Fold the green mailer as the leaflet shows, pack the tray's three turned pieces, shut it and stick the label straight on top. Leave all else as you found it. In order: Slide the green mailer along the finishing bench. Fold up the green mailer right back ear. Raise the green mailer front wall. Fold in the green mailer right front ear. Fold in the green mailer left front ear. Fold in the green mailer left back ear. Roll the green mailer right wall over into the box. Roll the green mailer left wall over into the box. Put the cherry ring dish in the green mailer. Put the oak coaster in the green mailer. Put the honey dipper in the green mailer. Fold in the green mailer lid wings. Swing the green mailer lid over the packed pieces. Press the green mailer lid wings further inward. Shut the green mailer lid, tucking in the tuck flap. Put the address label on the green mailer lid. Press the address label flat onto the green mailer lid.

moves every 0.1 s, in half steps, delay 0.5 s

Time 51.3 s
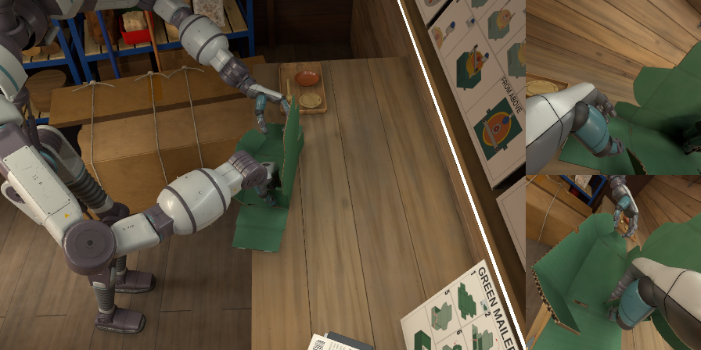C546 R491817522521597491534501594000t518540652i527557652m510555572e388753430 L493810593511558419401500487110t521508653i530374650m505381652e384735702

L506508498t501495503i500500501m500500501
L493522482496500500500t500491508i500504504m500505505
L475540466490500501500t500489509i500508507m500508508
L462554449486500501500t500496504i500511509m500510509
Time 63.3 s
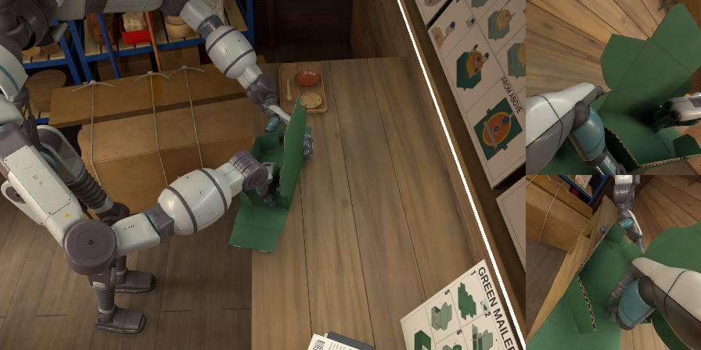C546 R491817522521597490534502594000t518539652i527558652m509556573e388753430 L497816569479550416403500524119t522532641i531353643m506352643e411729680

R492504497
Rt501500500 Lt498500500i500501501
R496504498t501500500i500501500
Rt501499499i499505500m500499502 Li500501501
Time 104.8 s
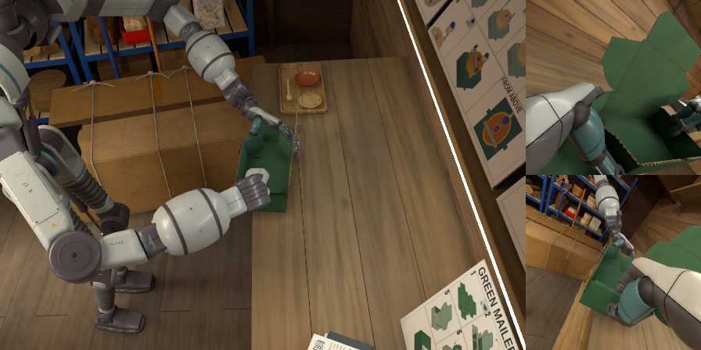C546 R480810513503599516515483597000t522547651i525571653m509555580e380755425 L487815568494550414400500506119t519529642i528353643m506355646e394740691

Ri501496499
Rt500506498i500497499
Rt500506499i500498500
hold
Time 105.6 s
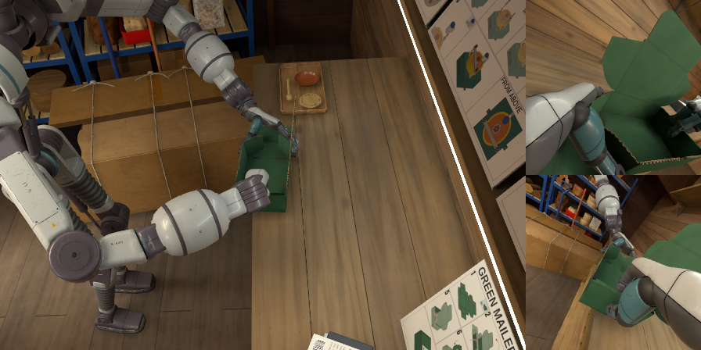C546 R480811514504599517515483597000t522544652i525571653m509557577e380756426 L486816568495550414400500506119t520529642i529353643m506355646e393741691

hold
Rt502515495i502490497m500498504
R498524500t503526490i504479492
R498522500t504529487i505476489m500498503
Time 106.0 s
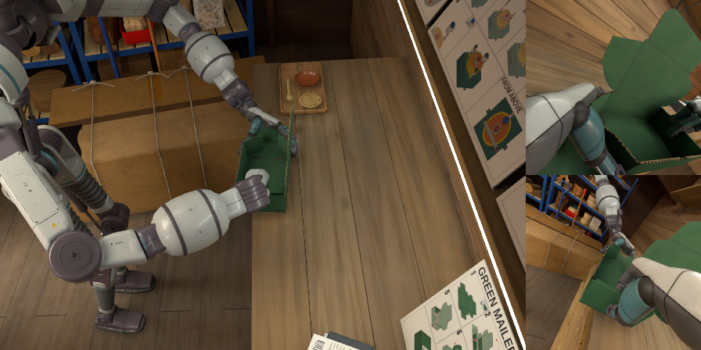C546 R480811514504599517515483597000t522544652i525571653m509557577e380756426 L486816568495550414400500506119t520529642i529353643m506355646e393741691

Rt504530487i504475488
Rt504531487m500499502
hold
Lt502500500
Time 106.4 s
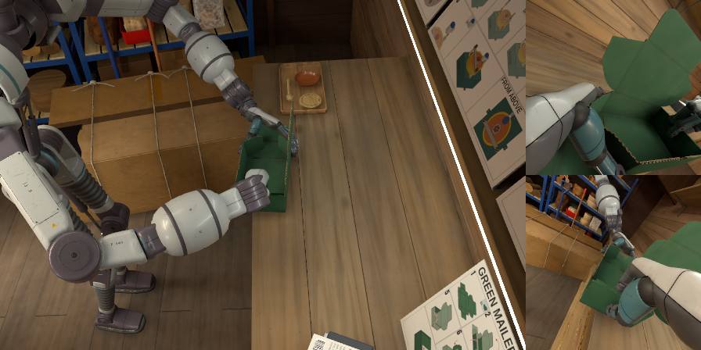C546 R480811514504599517515483597000t522545652i525569653m509556577e380756426 L486815568495550414400500506119t520529642i529353643m506355646e393741691

hold
hold
Lt501500500
R498524502 L502500500t499500500i500501500
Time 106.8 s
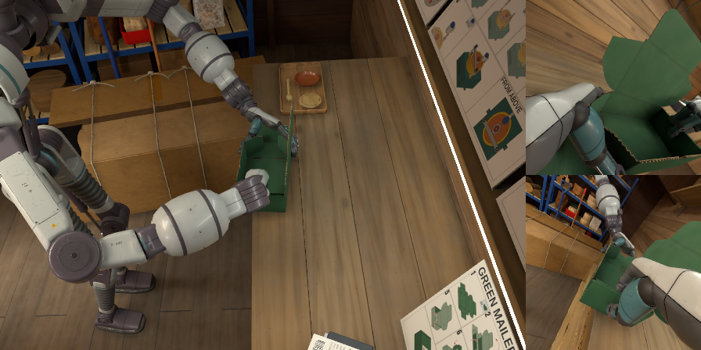C546 R480811514504599517515483597000t522546652i526569653m509556577e380756426 L486815568495550414400500506119t520529642i529354643m506355646e393741691

Li500499500
Lt500501499i500499499m500499499
Lt500502499i500499499m500498499
L504502504t500503499i500499499m500498498
L504500524t500505498i500496497m500496497
L506496548t501507494i500494494m500493493
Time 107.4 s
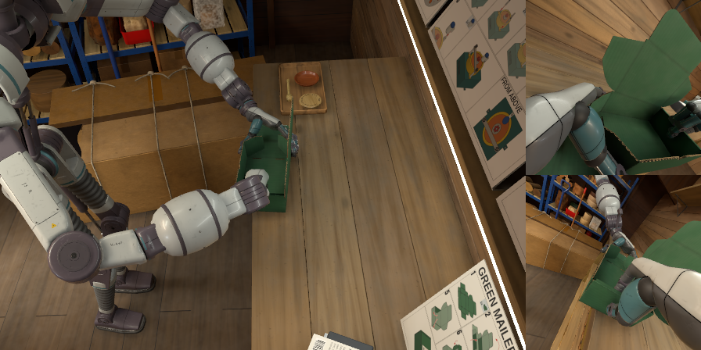C546 R480811514505599516515483597000t522546652i526569653m509556577e380756426 L486815568495550414400500506119t520529642i529353643m506355646e393741691

L507496564t501507493i501492492m500491491
L507496564t501508492i501491491m500490490
L504494560502500500500t500506494
R498526502 L500490554508498499500t500504496i500497497
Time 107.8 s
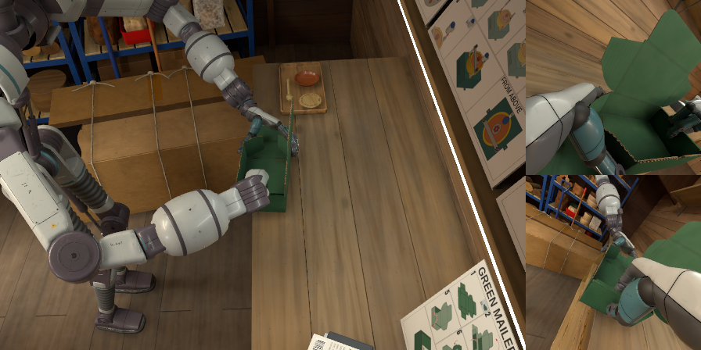C546 R480811514505599516515483597000t522546652i526569653m509557577e380756426 L486815569494550414400500506119t520533641i529351641m506352643e393740692

L495486546518492497500
L493482541530488496500
L489480537536486493500
L489476535538486493500
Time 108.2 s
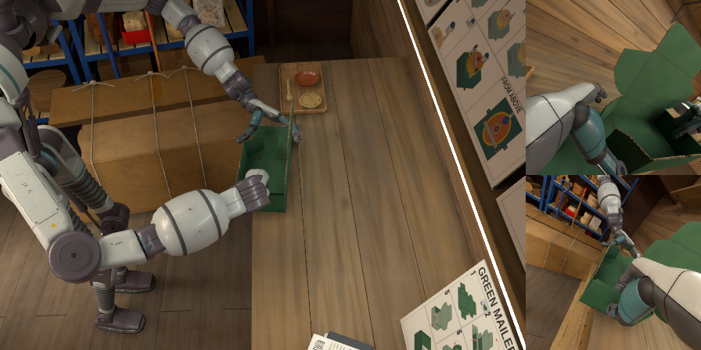C546 R480811514505599516515483597000t522546652i526569653m509557577e380756426 L487813582495550414400500506119t521543632i530341631m506341632e391733697

L484482533538486493500
L488478533538486493500e486470521
L490482529532488496500
L494484523526490496500
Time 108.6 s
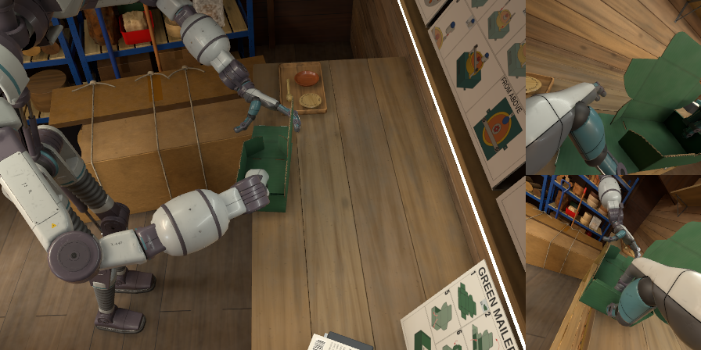C546 R480811514505599516515483597000t522546652i526569653m509557577e380756426 L486811590501562422400502500119t521544630i530340631m506340631e385728704

L497494512516496499500
hold
hold
L504504500500500500500
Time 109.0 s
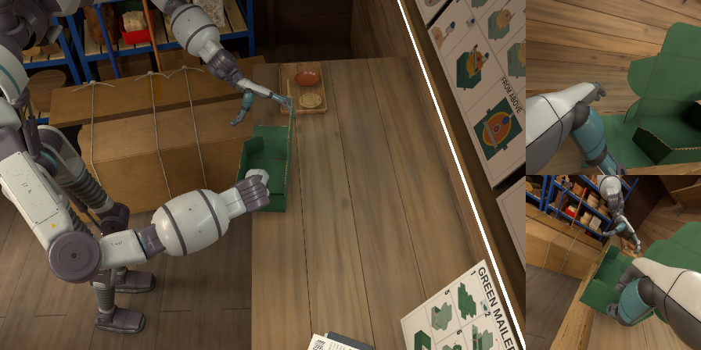C546 R480811514505599516515483597000t522546652i526569653m509557577e380756426 L483806599513581442401509490119t521544630i530340631m506340631e381723709

hold
hold
hold
hold
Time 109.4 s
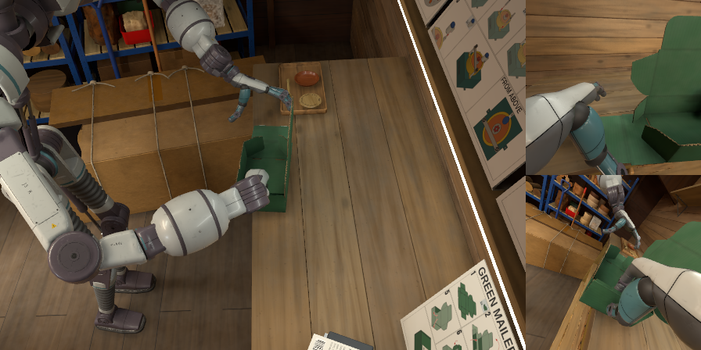C546 R480811514505599516515483597000t522546652i526569653m509557577e380756426 L482805601515584448401511489119t521544630i530340631m506340631e380722709

hold
L506506500
hold
L506506500
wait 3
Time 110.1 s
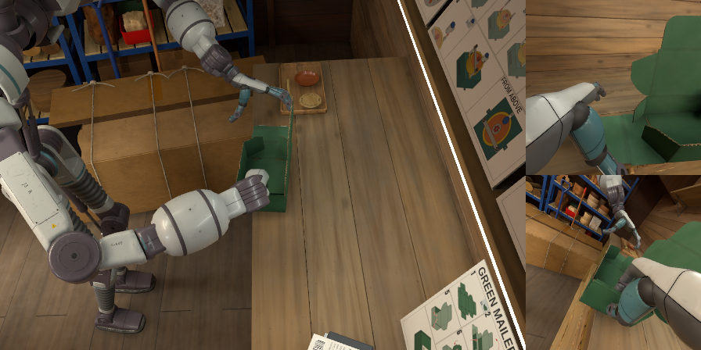C546 R480811514505599516515483597000t522546652i526569653m509557577e380756426 L482805601515584448401511489119t521544630i530340631m506340631e380722709

Lt500499501i499502502m500503502
Lt501493508i497510510m500529509
Lt501482516i494517515m500577499
Lt500476517i493523517m502592470
Lt500478513i495521513m503567457
Lt501487507m502527468
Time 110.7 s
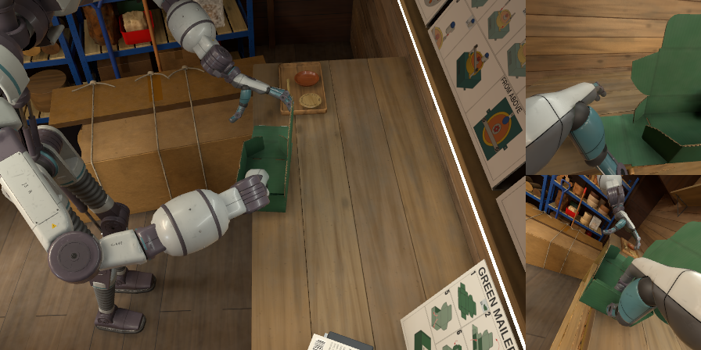C546 R480811514505599516515483597000t522546652i526569653m509557577e380756426 L483806601515584448401511489119t521544630i529340631m506340632e380722709

Lt501493503m501507487
Lt500498501m501503493
Lt499496501i500501500
L509504491508504499500t499494501i500504501m500501497
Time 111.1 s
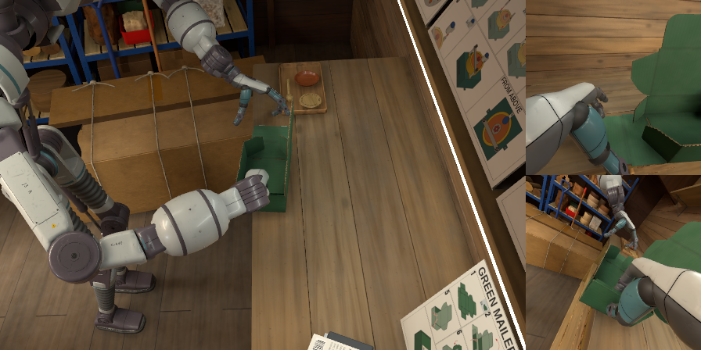C546 R480811514505599516515483597000t522546652i526569653m509557577e380756426 L483806601515584448401511489100t521520649i522363650m507438609e381722709

L519506481518510497500t500492501i500506501
L530506470526514494500t500490501i500506500
L535510463532518494500t500494500i500506499
L536508465532518494500t500495500
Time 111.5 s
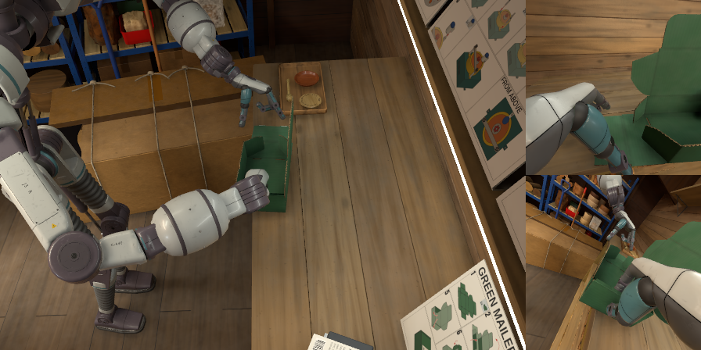C546 R480811514505599516515483597000t522546652i526569653m509557577e380756426 L483806601515584448401511489085t522514652i521372653m509445595e380722709

L528508472528514496500t500496500
L513506465518508497500t500492501i500499500m500500499e540494469
L498504448t500499500i500498500m501500500
L489502433504502500500t500499500i500502500m500500501
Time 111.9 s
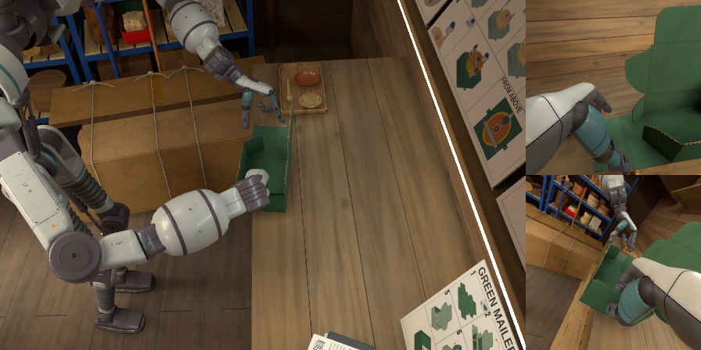C546 R480811514505599516515483597000t522546652i526569653m509557577e380756426 L487807596514591461401515500066t522502653i522386657m508446593e389722704

L487506429t500491500i500512500m500500498
L491502428t500480500i501521500m500501496e533520463
L493504428t500502499i500496499m500500501e533518461
L495502432t500510499i500487499m500500502e531518460
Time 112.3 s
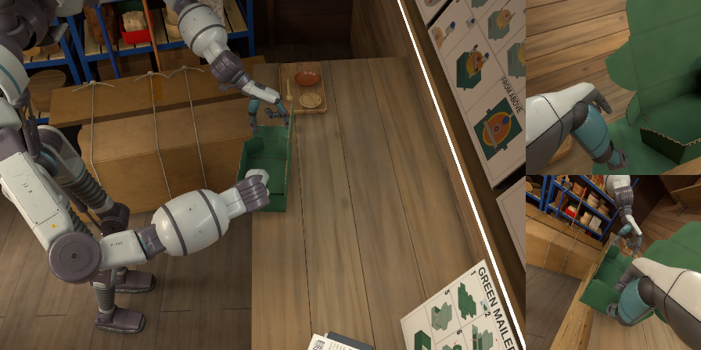C546 R480811514505599516515483597000t522546652i526569653m509557577e380756426 L490808589514595472402518509060t522496654i522386655m509446592e397721698

L497502438t500515499i499483499e527516462
L496504444t501510500i500490499e524516466
L496504446t503508500i501492499e524516466
L496504448t505506500e522516468
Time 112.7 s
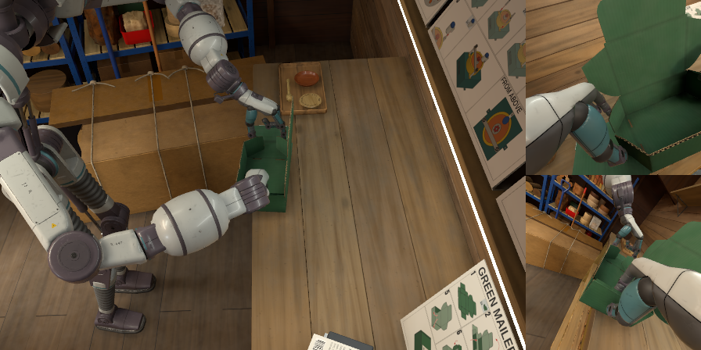C546 R480811514505599516515483597000t522546652i526569653m509557577e380756426 L487808575514595473402517509042t521485654i522400655m509446591e404725690

L498502450t503500500i501501500e522514468
L499504466t501490501i501511502m500500498
L499504482t501481501i501519502m500501496
L503504510t501480500i501519501
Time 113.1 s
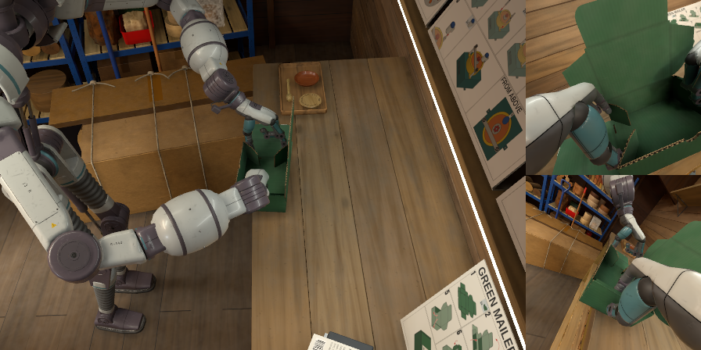C546 R480811514505599516515483597000t522546652i526569653m509556577e380756426 L486808565514595473402517510064t519499653i521383654m509446593e409728684

L506502530t501491500i501509500m500500496
L507502544t500503500i500497500m500500496
L507502546t500510500i500491500m500500496
L507504538t499510499i499490499m500500496e484486525
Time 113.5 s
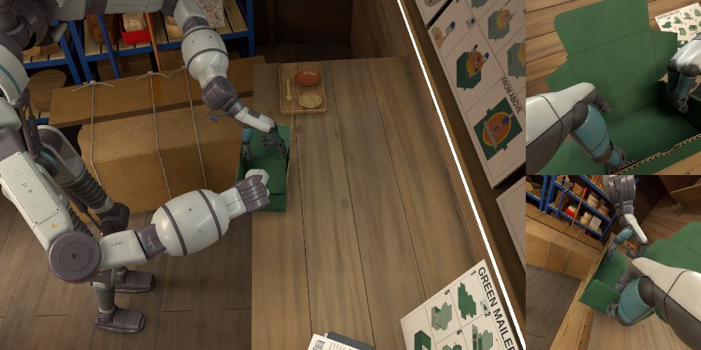C546 R480811514505599516515483597000t522546652i526569653m509557577e380756426 L486808557514595473402517510050t521490654i522394656m509446591e412730679

L508504527t500509499i499492499m500500496
L505502518i499494499m500499498
L505504514t500505500i500495500m500499501
L505504514i500496500m500499504
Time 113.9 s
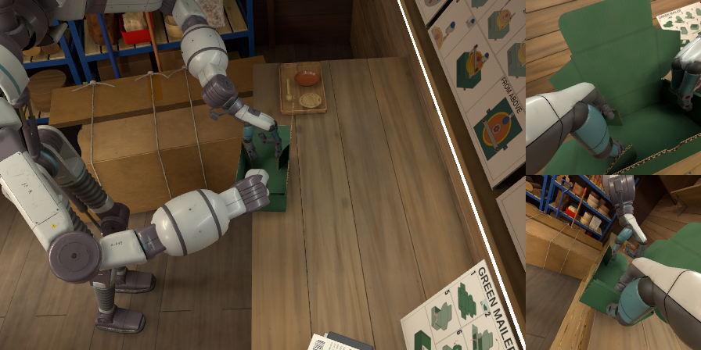C546 R480811514505599516515483598000t522546652i526569653m509557577e380756426 L486808564514595473402517510041t522484654i522399656m509447585e408729684

L505504514t500503500m500500504
L503504514i500498500m500500504
L503502514m500500503
L505502514t500501500m500500503
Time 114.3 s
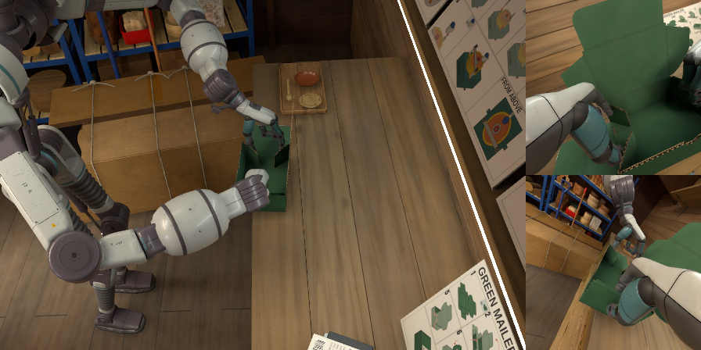C546 R480811514505599516515483597000t522546652i526569653m509557577e380756426 L487808569514595473402517509053t521492653i521392655m509446582e406727687

L505502514
L505504512m500500502
Lt500502500i500498500m500500504
hold
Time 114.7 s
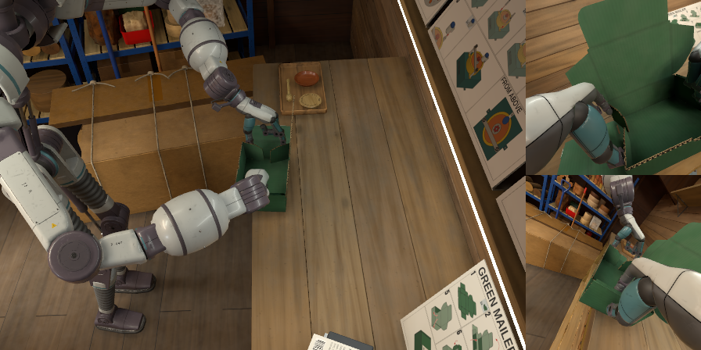C546 R480811514505599516515483597000t522546652i526569653m509557577e380756426 L487808571514595473402517509057t521495653i521389655m509446587e405726688

hold
hold
hold
hold
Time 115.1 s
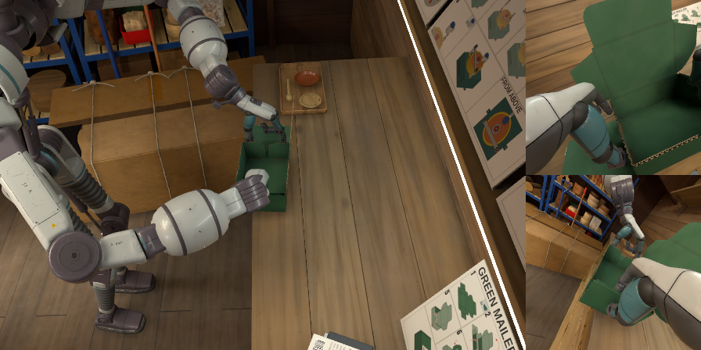C546 R480811514505599516515483597000t522546652i526569653m509557577e380756426 L487808574514595473402517509059t521496653i521388655m509446590e404726690

hold
hold
R498512498502498504500 L484502523498506500500t500505500i500494500
R498502496 L466502549496514502500t500509500i500491500
R498498498502496504500 L448502576496518504500t500509500i500491499
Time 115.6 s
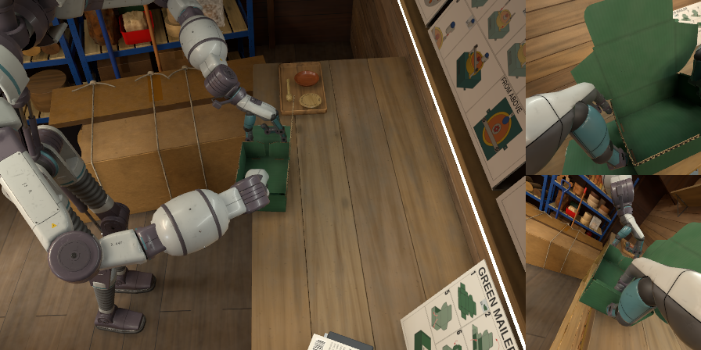C546 R480811514505599516515483598000t522546652i526569653m509557577e380756426 L487808574514595473402517509061t521497653i521387655m509446593e404726690

R500498500500494504500 L440496583494522504500e431450571
R500500500500492502500 L434500587494524504500i500499500e427444570
R500504498500494502500 L438502585494524504500e432442561
R498506498502494502500 L451508572496524506500e449450544
L468512557498524504500e470456528
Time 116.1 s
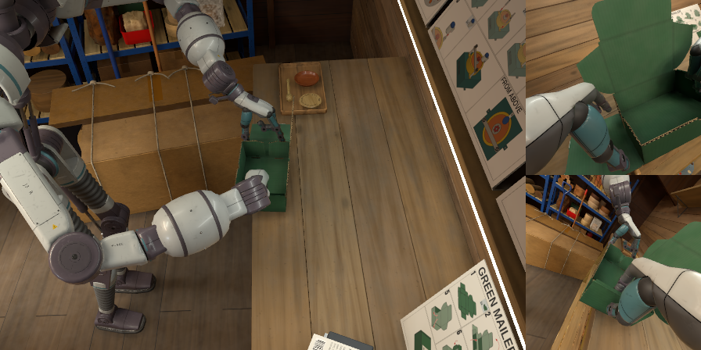C546 R480810513503598517513483598000t522546652i526570653m509556578e380756425 L480808584510595470403516518075t521507653i521377655m509446593e397723698

R500504500500496502500 L479512548498524504500e489454515
R500506498500496502500 L481514546498524504500e503444508
L487510537498520502500e516438499
L490510529498516502500e525440492
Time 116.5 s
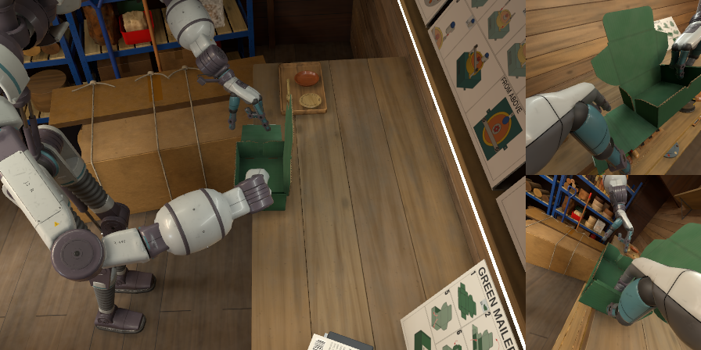C546 R479810513502599517509483598000t522546652i526570653m509556579e381755427 L469808598504594467406515531077t521508653i521376655m509446593e383712710

R500504500500498502500 L494510523498512502500e533440485
R500504500 L495510518500512502500
L498506520500510502500
R500506500502498500500 L498508524500510500500e534446477
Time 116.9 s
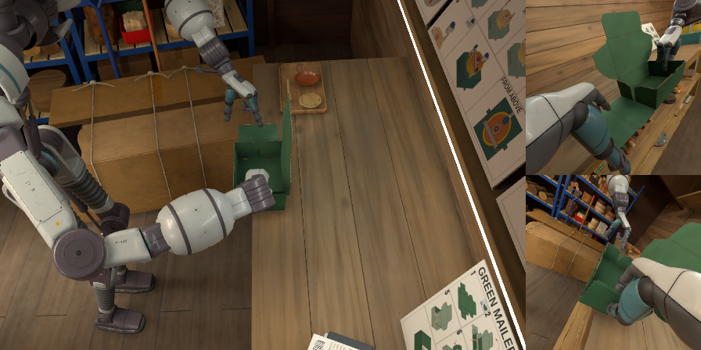C546 R479810513502598517506483598000t522546652i526569653m509556579e382755427 L465809606498594466412514545077t521508653i521376654m509446593e382703712

L494508525500512502500e523462484
L490508521500514502500e513480491
L492508521500514504500e506490496
R500506502500498502500 L489514535500522504500e502496498
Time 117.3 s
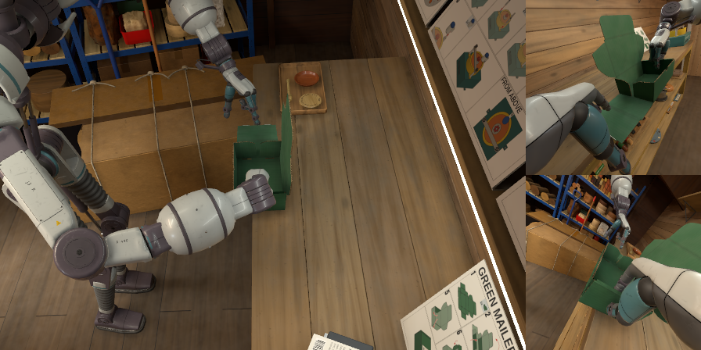C546 R479810513501599517506483598000t522546652i526569653m509556579e382755427 L464810611495594465416515552077t521508653i521376654m509446593e388691709

R500510500 L482522559500536502500e502502498
R498512500 L479536572500540502500e498518502
L482550559498528504500e494542504
R500508502 L489562537498514504500e492560505
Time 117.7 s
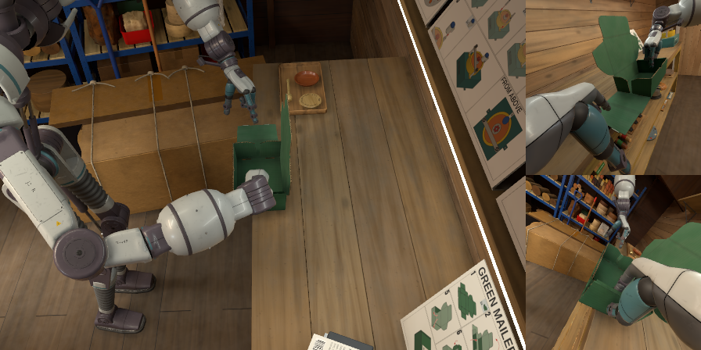C546 R480810513502598517505483598000t522546652i526569653m509556578e382755427 L462812615492593465421515559077t521508653i521376654m509446593e390686708

L496564520e492566503
L499552508e492554503
L500528502
hold
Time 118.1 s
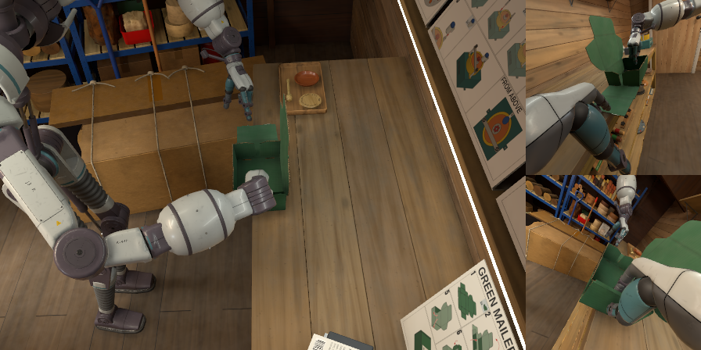C546 R479811513502598517504483598000t521546652i526569653m509556578e382755428 L458818627483593468435514575077t521508653i521376654m509446593e389690709

hold
hold
hold
hold
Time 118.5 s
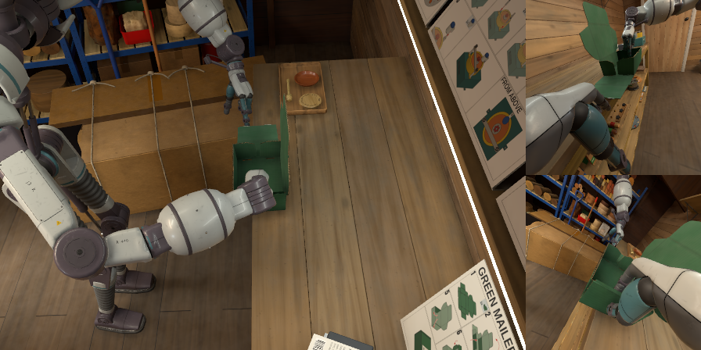C546 R479811513502599517504483598000t522546652i526569653m509556578e382755428 L457828630481593468437514576077t521508653i521376654m509446593e388700709

L500500500
hold
L500498502
hold
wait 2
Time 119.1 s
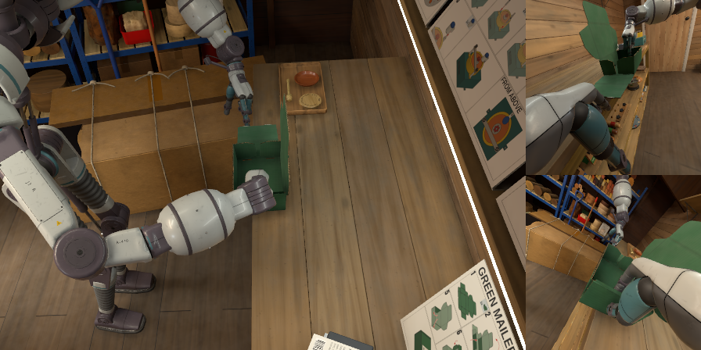C546 R479811513502598517504483598000t522546652i526569653m509556578e382755428 L457827630482593468437514576077t521508653i521376654m509446593e388700709

L503504482e502508498
L503504466502500500500e504512496
L503504458502498498500e510510493
L505498462e512502493
L504482476500500500500e504494498
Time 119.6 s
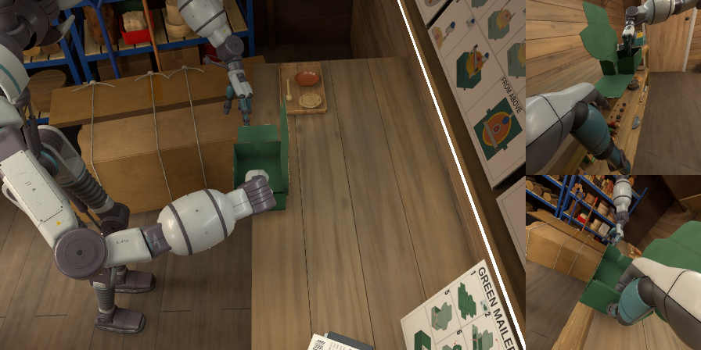C546 R479811513502598517504483598000t522546652i526569653m509556578e382755428 L457827630482593468437514576077t521508653i521376654m509446593e387700709

L507460485500506500500e494486504
L511444491500512500500i502493499e496478504
L511444487500518500500t501499500i502495499e504480500
L516442479500522498500t500498501i501498500e508488495
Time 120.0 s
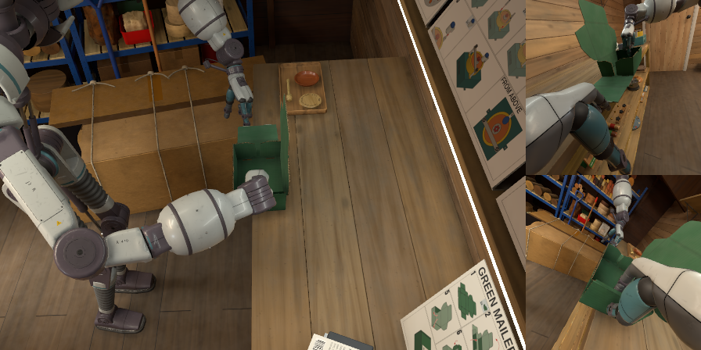C546 R480811513502599517504483598000t521546652i526569653m509556578e383755428 L458827623483593468436514575074t521508653i520381656m509446593e389702708

L520444470500526496500t500491502i501507502m500500497e513492491
L523448462497526490500t500480503i501517502m500501496
L523456454495526486500t501477502i502519502m500501496
L522464448493524484500t501475501i502521501m500500496
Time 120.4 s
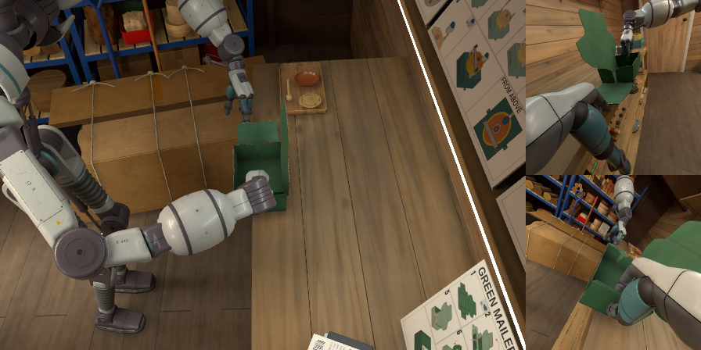C546 R480811512502599517504483598000t521546652i526569653m509556578e383755428 L460817621481593469442515580074t521507654i521380656m509446593e388699709

L524468444493524482500t501483499i502513499m500500496
L524470442495522480500t499511498i498489497m500500503
L524470440495520480500t499505497i498488495m500501504
L524466442496520478500t499507498i497484495m500499506
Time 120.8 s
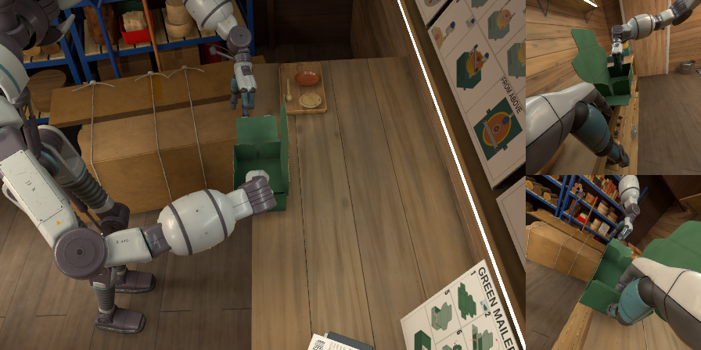C546 R480811512502599517504483598000t521546652i526569653m509556578e383755428 L464807614483594470458521588041t522486657i522403658m509446589e390698708

L524464444500518478500t500502498i499489495
L524462442502516478500t500507499i499486497
L519466438503514480500t500500499i499494500
L517474435501512486500t500501500i500495501
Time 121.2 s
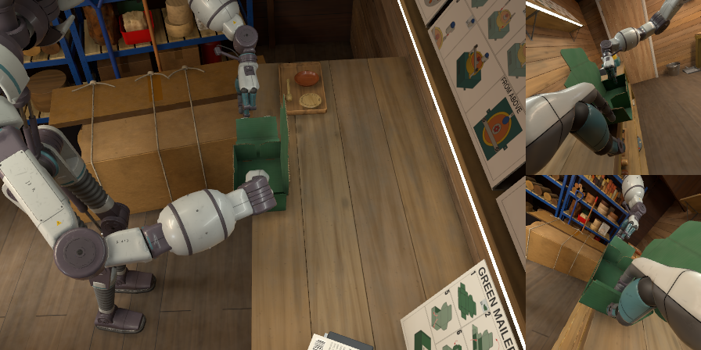C546 R480811513502599517504483598000t522546652i526569653m509556578e383755428 L469801602491594468474529592039t521484654i522403654m509447590e395699704

L515480433499508492500i500499502
L511496433498504496500i500499502
L507510435496502498500t500498500i500504502
L502522450494500500500t500497500i501507501
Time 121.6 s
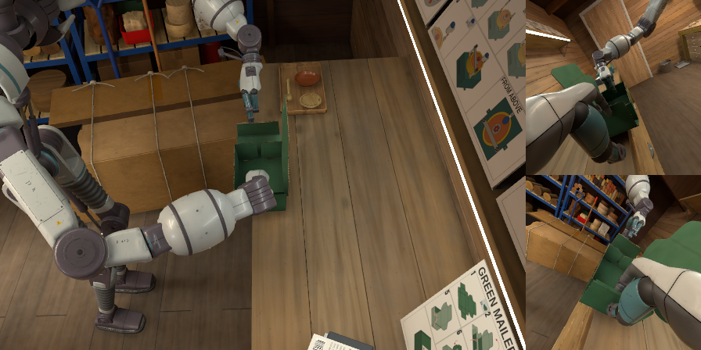C546 R480811513502598517504483598000t522546652i526569653m509556578e383755428 L473794592501595470488530595049t521488653i521392651m509445593e401697700

L501526466490500501500t501489499i502515500m500500497
L501528480490500499500t502479498i503523499m500501496
L501528484490500499500t502475496i503526497m500501496
L503524486490498499500t501479496i502522496m500500496
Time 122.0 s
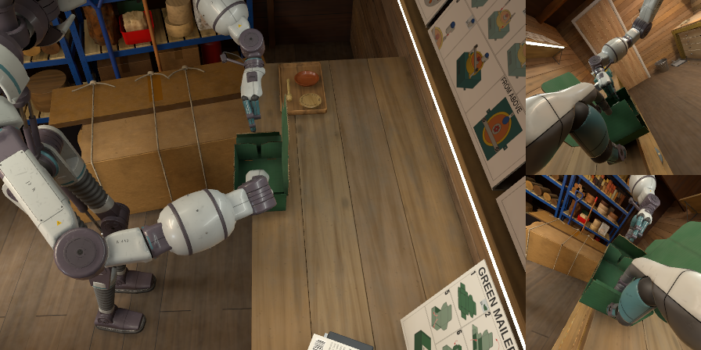C546 R480811513502599517504483598000t521546652i526569653m509556578e383755428 L476793579503595468493532595048t521487653i521392654m509445593e408698693

L501524488490500499500t499511502i498488502m500500503
L501524490490500499500t498519504m500500503
L501524490490500499500t497518504i498489502
L499532490490500499500t497519503i500499500m500499502
